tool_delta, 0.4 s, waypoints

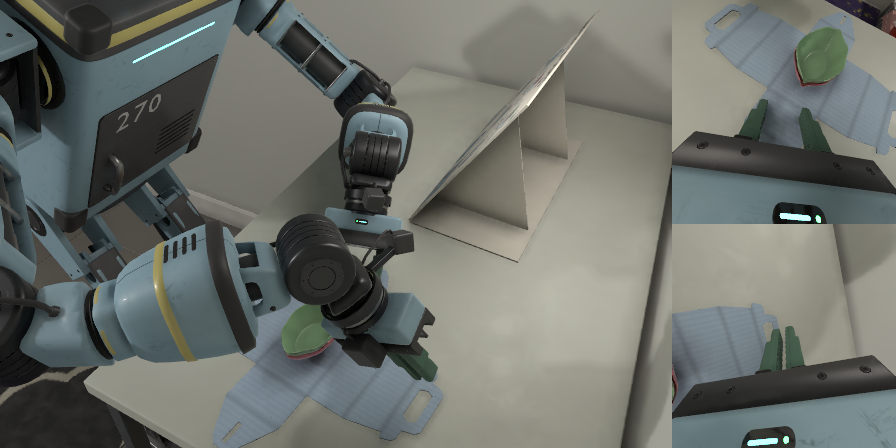R 98 553 400, 58 82 -3, 70 -51 -50, 7. L 21 606 564, -17 68 -71, -97 0 24, 45. Base. Camera 1443, 0 64 77, 100 0 0

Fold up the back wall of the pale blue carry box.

R498499506508500503523 L500500500500500500500 B500500500
